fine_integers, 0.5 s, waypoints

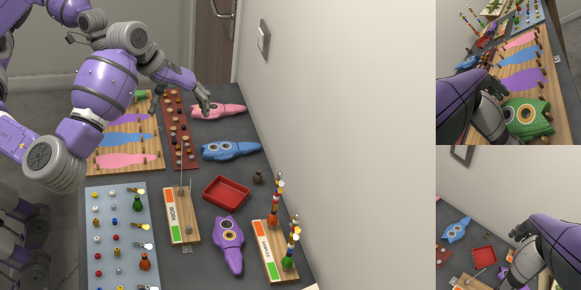R 521 -254 302, 0 0 -100, 100 0 0, 96, tips 15 -12 123, 21 106 124, 4 106 125, -13 107 122. L 378 192 45, 0 0 -100, -46 89 0, 84, tips 15 3 124, 21 -97 126, 4 -96 126, -12 -97 121. Base. Camera 361 -1292 1088, 19 74 -65, 98 -20 6
52083,-25443,30195,22214,22206,6,9600,1493,-1205,12306,2112,10565,12424,394,10632,12532,-1255,10668,12163,37753,19164,4463,7429,-30506,13,8396,1477,258,12432,2093,-9652,12563,384,-9623,12552,-1230,-9705,12138,0,0,0

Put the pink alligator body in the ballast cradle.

52069,-25453,30198,22213,22206,8,9600,1492,-1200,12307,2112,10562,12425,393,10631,12533,-1256,10666,12164,47431,16090,8995,5128,-31843,-185,8461,1496,349,12430,2087,-9652,12565,389,-9646,12551,-1224,-9780,12133,-21,4,0
